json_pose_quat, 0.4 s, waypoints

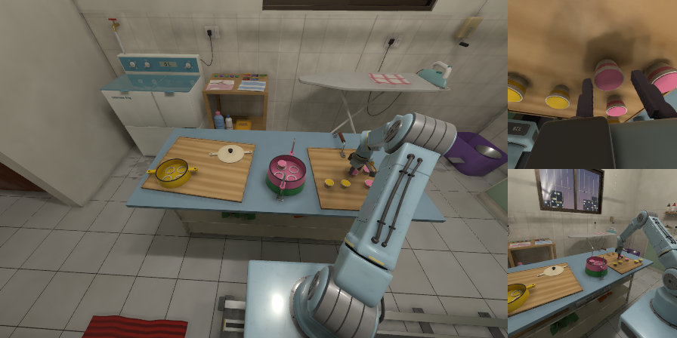R 592 -270 47, 0 0 -100, 50 -87 0, 51. Base. Camera 19 188 675, 67 3 -74, 4 -100 0
{"arm": {"position": [0.592, -0.270, 0.047], "rotation": [0.001, 0.966, 0.259, 0.000], "gripper": 0.051}, "base": [0.000, 0.000, 0.000]}

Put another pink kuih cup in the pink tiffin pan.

{"arm": {"position": [0.592, -0.272, 0.037], "rotation": [0.000, 0.968, 0.251, -0.001]}, "base": [0.000, 0.001, 0.000]}
